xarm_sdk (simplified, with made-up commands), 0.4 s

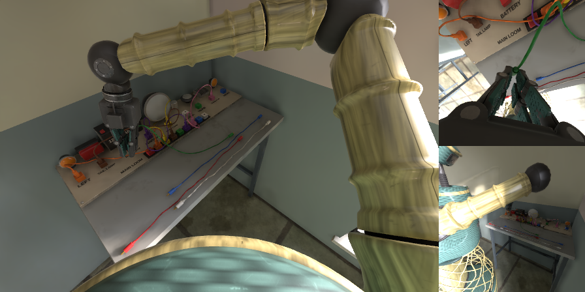R 478 279 174, -19 13 -97, 8 -98 -15, 11. Base. Camera 130 3 566, 68 2 -73, 3 -100 0
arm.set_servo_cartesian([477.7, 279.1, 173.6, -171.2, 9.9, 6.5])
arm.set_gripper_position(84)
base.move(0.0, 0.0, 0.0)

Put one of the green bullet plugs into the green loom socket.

arm.set_servo_cartesian([558.9, 236.3, 172.4, -172.5, -3.9, 18.1])
arm.set_gripper_position(1)
